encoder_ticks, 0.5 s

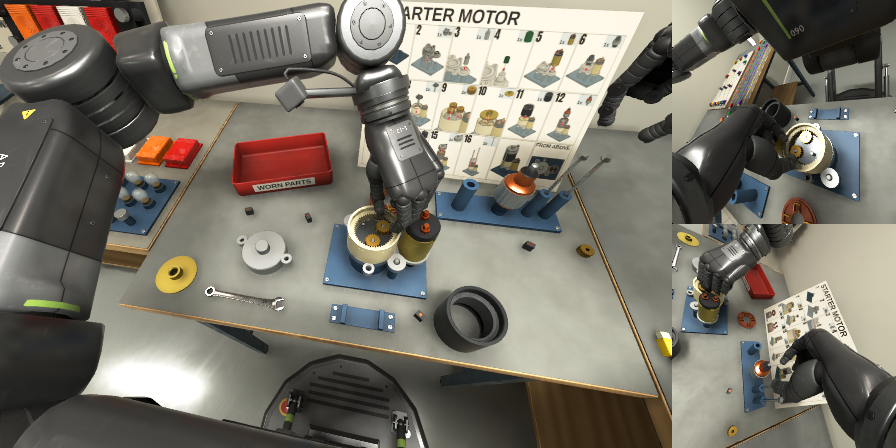R joints 116 67 -77 101 114 -82 -16, 460 -274 1063, 0 0 -100, 56 83 0, 14, tips 15 26 125, 15 68 126, 7 43 74, -10 40 66, -21 39 60. L joints 106 22 -88 95 134 -80 -69, 367 -16 946, -3 -1 -100, 78 62 -3, 12, tips 16 -26 124, 15 -64 125, 6 -43 72, -10 -41 64, -21 -39 58. Torso joints 197. Base. Camera 139 12 1267, 53 12 -84, 17 -98 -3
3363,2807,1176,3196,3344,1119,1867,14,15,26,125,15,68,126,7,43,74,-10,40,66,-21,39,60,3253,2294,1050,3130,3570,1137,1258,12,16,-26,124,15,-64,125,6,-43,72,-10,-41,64,-21,-39,58,197,0,0,2048

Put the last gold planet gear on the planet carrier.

3314,2889,1164,3240,3326,1163,1834,20,15,22,125,14,71,126,7,43,73,-10,40,65,-21,39,60,3287,2371,1051,3171,3579,1164,1330,14,15,-26,124,15,-67,125,6,-44,74,-10,-41,66,-21,-39,60,198,0,0,2048
